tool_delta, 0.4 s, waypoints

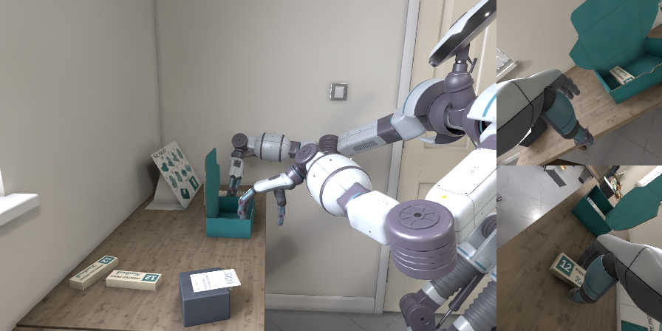R -68 527 1610, -20 97 10, -9 8 -99, 64, tips 21 16 154, 30 100 155, 6 100 154. L 50 427 1047, -17 99 2, 98 17 -7, 101, tips 21 3 154, 30 -118 155, 6 -118 155. Base. Camera 1333, 0 24 97, 100 -1 0

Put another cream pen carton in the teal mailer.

R500499502501500500490t500505500i500495500m500494500 L500499500500500500501t500500500i500500500m500500500 B500500500
